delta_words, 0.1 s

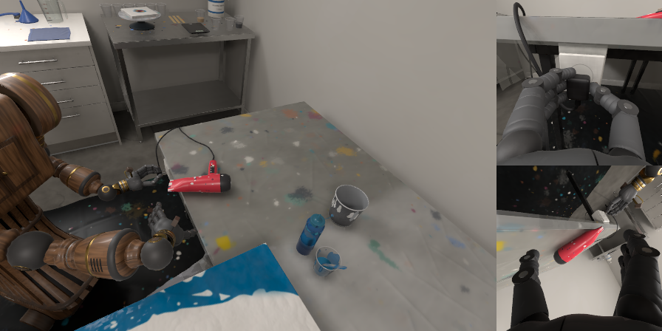R -170 755 490, -4 61 79, -89 -38 25, 126, tips 0 -75 145, 23 74 147, 0 74 147, -23 74 147. L -352 949 888, 81 -2 59, 59 4 -81, 29, tips 0 23 144, 23 -14 145, 0 -24 146, -23 -23 146. Camera 1595, 7 69 72, 99 -10 0

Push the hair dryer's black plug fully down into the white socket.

R right 0i500500500m500500500r500500500 L right 2 up 1 away 2 tipaway 0 close 15t500468484i500502500m500525491r500525489
